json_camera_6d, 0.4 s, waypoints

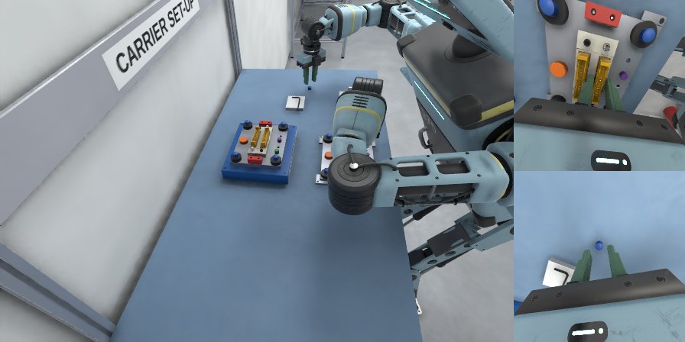R 227 -389 1230, 8 70 71, 87 -40 29, 30. L 304 -62 901, 9 70 71, 98 8 -20, 21. Base. Camera 670, -9 -70 -71
{"right": {"position": [0.227, -0.389, 1.230], "rotation": [-0.492, -0.593, 0.637, 0.867, -0.405, 0.292], "gripper": 0.030}, "left": {"position": [0.304, -0.062, 0.901], "rotation": [0.200, -0.712, 0.673, 0.976, 0.083, -0.202], "gripper": 0.021}, "base": [0.000, 0.000, 0.000]}

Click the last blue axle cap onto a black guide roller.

{"right": {"position": [0.229, -0.373, 1.247], "rotation": [-0.491, -0.597, 0.635, 0.867, -0.405, 0.290], "gripper": 0.030}, "left": {"position": [0.302, -0.072, 0.890], "rotation": [0.200, -0.707, 0.678, 0.976, 0.086, -0.199], "gripper": 0.021}, "base": [0.000, 0.000, 0.000]}
